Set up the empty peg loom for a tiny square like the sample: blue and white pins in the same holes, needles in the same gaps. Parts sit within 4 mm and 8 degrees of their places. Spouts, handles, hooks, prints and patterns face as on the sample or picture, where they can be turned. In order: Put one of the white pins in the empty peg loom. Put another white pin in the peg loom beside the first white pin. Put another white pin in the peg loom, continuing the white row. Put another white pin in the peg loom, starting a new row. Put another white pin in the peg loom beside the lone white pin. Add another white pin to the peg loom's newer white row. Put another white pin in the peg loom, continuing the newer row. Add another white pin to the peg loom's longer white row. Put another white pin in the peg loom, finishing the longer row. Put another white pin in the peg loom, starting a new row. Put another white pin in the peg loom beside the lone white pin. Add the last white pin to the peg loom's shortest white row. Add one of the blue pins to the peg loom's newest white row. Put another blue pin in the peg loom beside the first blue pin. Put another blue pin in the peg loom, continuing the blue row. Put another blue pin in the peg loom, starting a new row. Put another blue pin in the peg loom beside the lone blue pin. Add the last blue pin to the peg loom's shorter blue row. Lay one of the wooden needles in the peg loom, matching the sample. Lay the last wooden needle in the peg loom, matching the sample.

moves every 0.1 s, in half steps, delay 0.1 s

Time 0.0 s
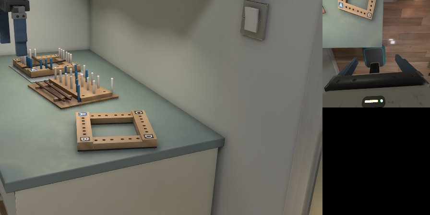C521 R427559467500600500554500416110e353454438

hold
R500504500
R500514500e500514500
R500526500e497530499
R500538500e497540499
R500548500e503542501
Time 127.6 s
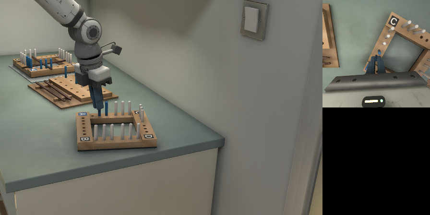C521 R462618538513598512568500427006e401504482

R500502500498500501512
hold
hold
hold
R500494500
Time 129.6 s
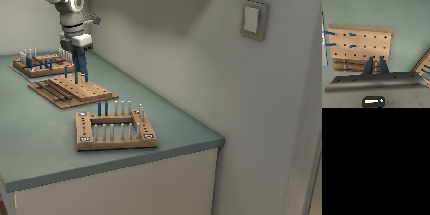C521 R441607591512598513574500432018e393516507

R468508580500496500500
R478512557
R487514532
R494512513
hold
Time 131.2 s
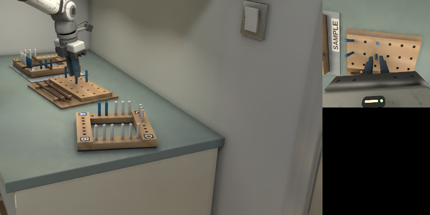C521 R433617609511598513575500434018e392530521

hold
R500500500
hold
hold
hold
R500496500
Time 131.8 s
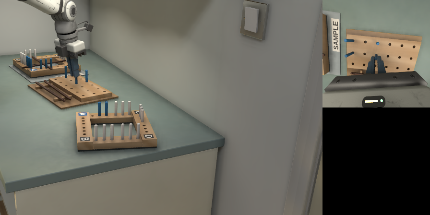C521 R433617609511599513575500434006e392530521

R500478500
R501454497
R502428489
R506416480
R516432451500502500500
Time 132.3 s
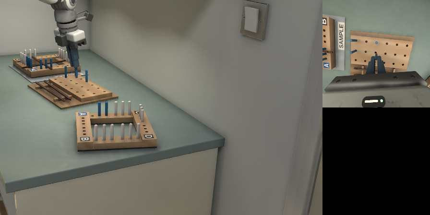C521 R434603607512598513575500434006e391525517

R524456423
R531478404500504500500
R532492398
R534500397498504501500
R535500396498504501500
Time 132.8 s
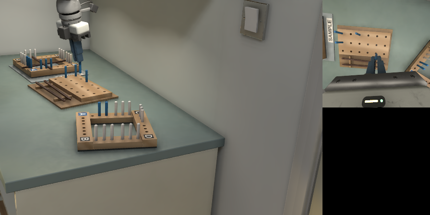C521 R441597585512598513574500432006e391512503

R534500395499504498500
R534498395499504498500
R533498396498504501500
R534500397498504501500
R534502397500504500500
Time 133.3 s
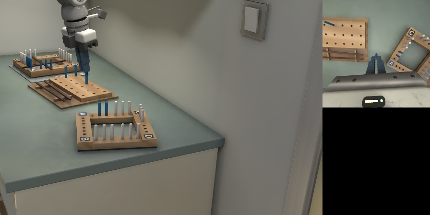C521 R452598554512598513571500429006e391500482

R531508404500504500500
R523530425497504499500
R516552451
R509562477
R503558493
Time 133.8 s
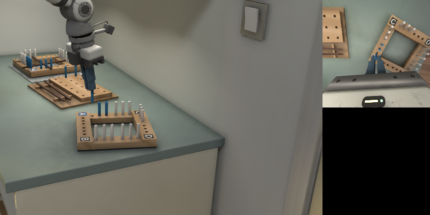C521 R457606537513599512569500428006e392498476

R500538500
R499516503
R500504500
hold
hold
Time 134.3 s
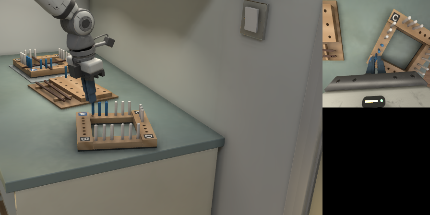C521 R457613537513599512569499428006e396500479

hold
R498502501
R498508501
R497514499
R499516498
R500512500
R501506502
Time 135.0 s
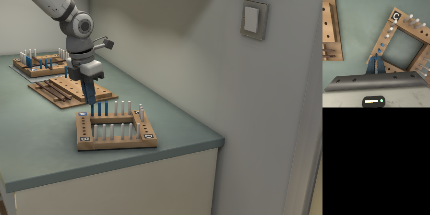C521 R457615537513599511569499428006e396501480

hold
hold
R501506502
R501512502
R500518500
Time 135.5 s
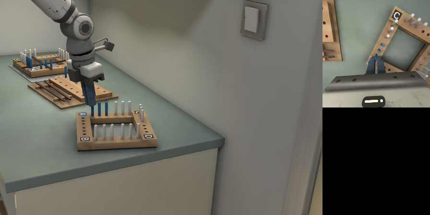C521 R457616537513599511569499428006e397501480

R500520500
R501516502
R501516502
R501512502
R501506502501500502512
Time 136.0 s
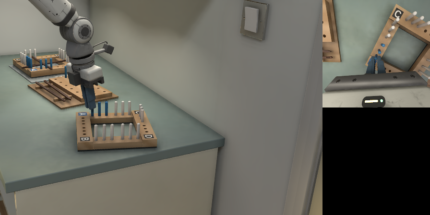C521 R457618537513598512569499428006e398502481

hold
hold
hold
R500498500
hold
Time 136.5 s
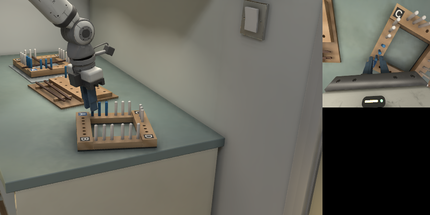C521 R457619537512599512569500428018e398502481

R500494500
R500470500
R498446504
R493444526502492499500
R490460554503480498500
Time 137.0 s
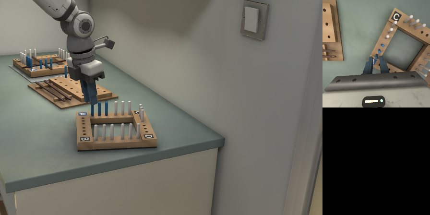C521 R457611538513598513569500428018e394500478

R487478582503472498500
R483492599506466498500
R480498608506464498500
R480500608508462497500
R480500608508462497500
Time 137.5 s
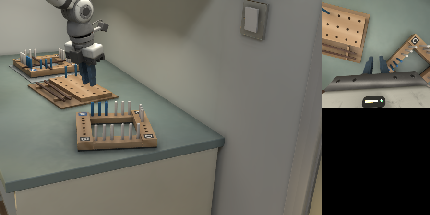C521 R452606563510597520587502451018e396505489

R480500606508462497500
R480500608508464497500
R479500607508464497500
R479500607508462497500
R479500604508462497500
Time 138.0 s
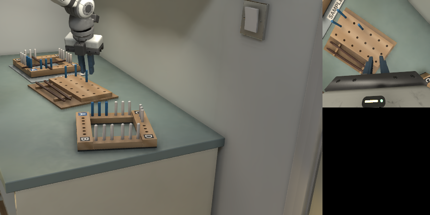C521 R446606592503596529599501485018e398517505

R481502600506466498500
R482506590506470498500
R486512564506478498500
R492514536504488500500
R498508516503494501500
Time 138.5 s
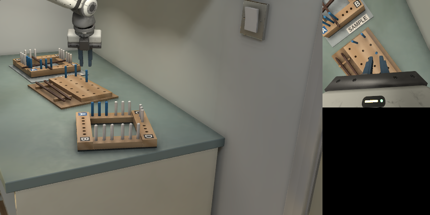C521 R442608614496594533599500511018e400529516

R500504504
hold
hold
hold
R500520500
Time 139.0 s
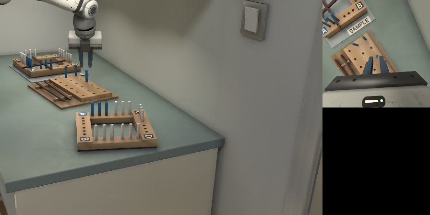C521 R441609616495594534599500514018e401531517

R500540500
R500538500
R500522500
R499510498
hold
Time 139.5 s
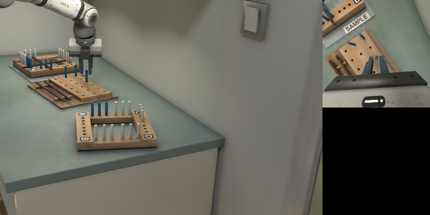C521 R441616616495594534599500514018e401533519

hold
R500498500500500500482
hold
hold
hold
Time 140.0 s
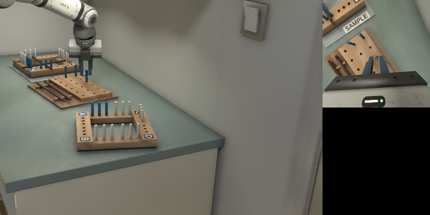C521 R441617616495594534599500514014e401534519

hold
hold
R499496498
R499478498
R499456498
R499430491
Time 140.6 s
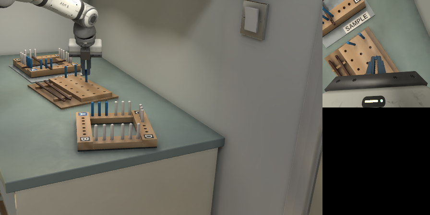C521 R441614616495594534599500514006e401532518

R501416480
R506428451500498500500
R509454422500494500500
R512478404500492500500
R512492397499494498500
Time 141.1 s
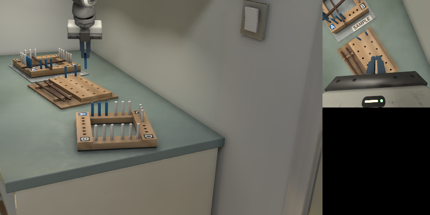C521 R443597603494594534599500517006e399517505

R511500395498494501500
R511500393498492501500
R513500391500492500500
R511498393499494498500
R513498394497494499500
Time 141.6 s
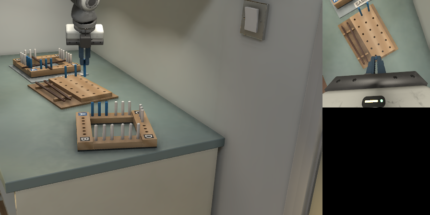C521 R446597577492594534597500523006e397506490

R513500394498492501500
R514500393498492501500
R514500393498494501500
R511502395498494501500
R511506400499494498500
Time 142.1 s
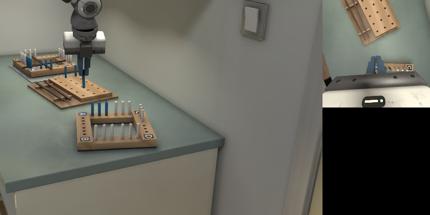C521 R450597545490594533596500529006e394497472

R509524418499494498500
R506546444
R506558472498498501500
R503554491
R500536500
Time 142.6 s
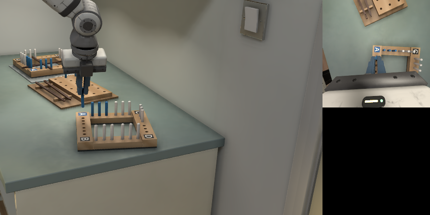C521 R452606529489594533594500533006e396497468

R498516501
hold
R500502500
hold
hold
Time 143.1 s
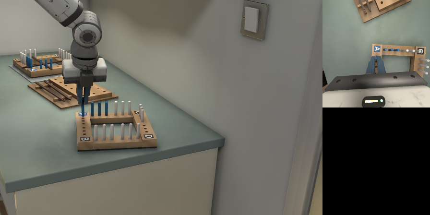C521 R453611529489594532594500533006e398498470

hold
R499502498
R499506498
R500512500
R500514500
R500510500
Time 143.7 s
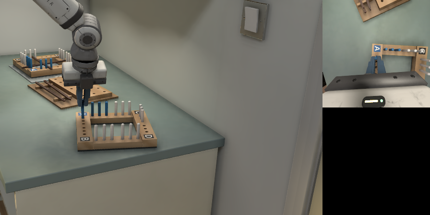C521 R452613528489594532594500533006e399499470

hold
hold
R500510500
R500518500
R498524501
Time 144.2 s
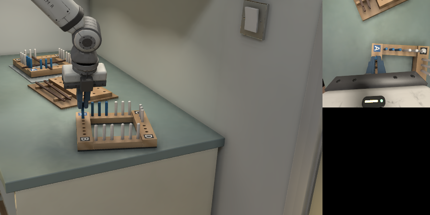C521 R452614528489594532594500533006e400499471

R498526501
R498520501
R500514500
R500508500
R498504501498500501512
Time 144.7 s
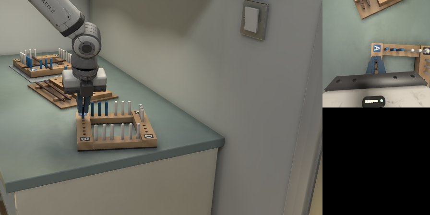C521 R453617528489594533595500533006e401500472

R498502501
hold
hold
R500494500
R500472500
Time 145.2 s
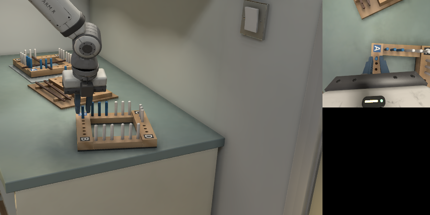C521 R452617529489594532595500533018e401500472

R499448503
R492446524500502500500
R485460550500506500500
R476478577500508500500
R470490593500508500500
